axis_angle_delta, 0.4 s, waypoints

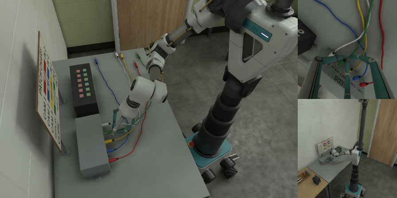R 567 -144 43, 40 -11 -91, -1 99 -12, 16, tips 0 -18 199, 12 7 199, -10 6 200. Base. Camera 736 369 920, -35 -53 -77, -86 51 4

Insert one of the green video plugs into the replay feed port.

position: -0.1 0.1 0.0; rotation: -0.16 0.15 0.98 1.2; gripper: 1.3; thumb: 0.0 0.6 0.0; index: 0.1 0.0 0.0; middle: -0.1 0.0 0.0
base: 0.0 0.0 0.0
